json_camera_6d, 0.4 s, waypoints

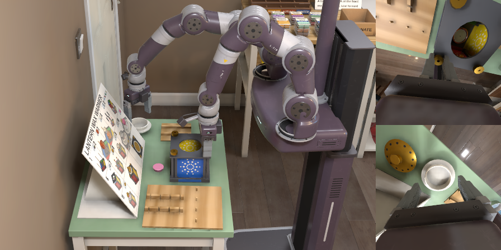R -195 -42 2093, -1 83 56, 68 -41 61, 92. L 64 87 1800, -1 83 56, -8 -56 82, 23. Base. Camera 1213, 1 -83 -56
{"right": {"position": [-0.195, -0.042, 2.093], "rotation": [-0.735, -0.391, 0.555, 0.678, -0.408, 0.612], "gripper": 0.092}, "left": {"position": [0.064, 0.087, 1.800], "rotation": [-0.997, 0.035, -0.070, -0.077, -0.560, 0.825], "gripper": 0.023}, "base": [0.000, 0.000, 0.000]}

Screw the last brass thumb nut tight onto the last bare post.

{"right": {"position": [-0.195, -0.041, 2.093], "rotation": [-0.735, -0.391, 0.554, 0.678, -0.408, 0.611], "gripper": 0.092}, "left": {"position": [0.064, 0.088, 1.800], "rotation": [-0.996, 0.041, -0.076, -0.086, -0.560, 0.824], "gripper": 0.038}, "base": [0.000, 0.000, 0.000]}
